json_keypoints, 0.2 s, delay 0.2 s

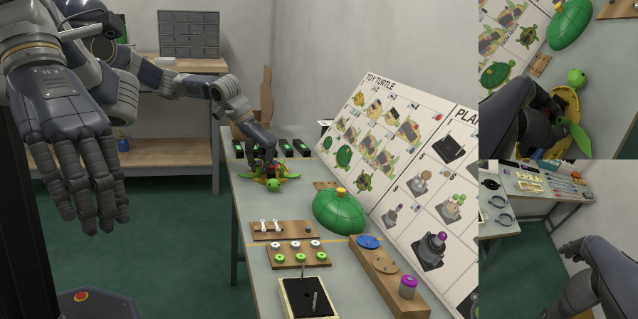R 494 -316 245, 0 0 -100, 89 -45 0, 96, tips 15 -12 123, 21 106 124, 4 106 125, -13 107 122, -28 104 102. L 529 290 28, 0 0 -100, -100 7 0, 2, tips 15 -34 125, 16 -57 126, 7 -45 64, -10 -42 58, -22 -41 52. Camera 755 -599 436, -28 88 -38, 95 32 3
{"right": {"points": [493.9, -315.5, 364.8, 442.0, -289.5, 244.9, 545.4, -342.0, 244.8], "thumb": [15.0, -12.0, 123.1], "index": [21.1, 105.6, 124.2], "middle": [4.0, 106.3, 125.3], "ring": [-12.5, 106.7, 121.6], "little": [-28.1, 104.4, 102.2]}, "left": {"points": [529.1, 289.6, 147.6, 517.7, 290.5, 27.7, 539.9, 288.9, 27.6], "thumb": [15.3, -33.9, 124.6], "index": [15.9, -57.2, 126.0], "middle": [6.8, -45.0, 64.1], "ring": [-10.3, -42.4, 57.5], "little": [-21.9, -41.1, 52.3]}}

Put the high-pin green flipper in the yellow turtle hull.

{"right": {"points": [493.8, -315.2, 365.0, 441.8, -289.2, 245.1, 545.3, -341.7, 245.0]}, "left": {"points": [528.3, 289.8, 155.9, 514.5, 290.8, 35.9, 541.6, 288.9, 35.8], "thumb": [15.2, -29.9, 124.5], "index": [15.7, -61.1, 125.9], "middle": [6.7, -44.4, 64.3], "ring": [-10.6, -41.8, 57.4], "little": [-21.2, -40.3, 52.8]}}
